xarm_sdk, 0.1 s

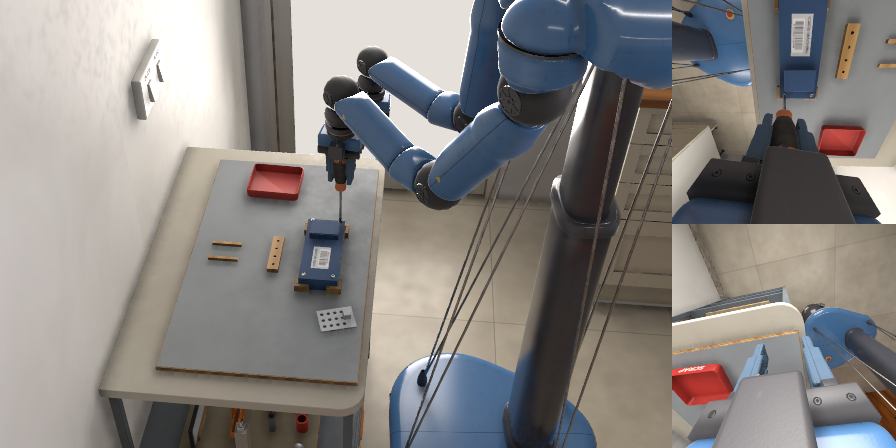R 310 -453 101, 0 0 -100, -100 9 0, 50. L 382 -183 191, 0 0 -100, 96 -26 0, 33. Base. Camera 377 1392 1468, 1 -74 -67, -100 -1 0
right.set_servo_cartesian([309.8, -452.7, 101.4, -180.0, 0.2, -95.2])
right.set_gripper_position(454)
left.set_servo_cartesian([381.8, -183.1, 191.4, -179.9, -0.1, 74.8])
left.set_gripper_position(295)
base.move(0.0, 0.0, 0.0)

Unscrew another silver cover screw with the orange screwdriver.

right.set_servo_cartesian([310.0, -452.8, 101.2, -180.0, 0.2, -95.2])
left.set_servo_cartesian([381.9, -182.3, 189.1, -179.9, -0.1, 103.8])
left.set_gripper_position(0)
base.move(0.1, -0.1, 0.0)
